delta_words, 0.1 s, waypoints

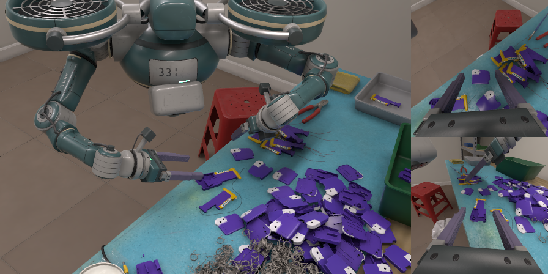R -3 706 824, 81 38 44, 48 0 -88, 65. L 153 692 956, -21 76 62, 95 0 32, 73. Camera 779, 3 59 80, 100 -5 0

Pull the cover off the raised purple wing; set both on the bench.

R left 5 up 12 near 3 tipaway 0 L right 2 up 14 near 5 tipleft 1
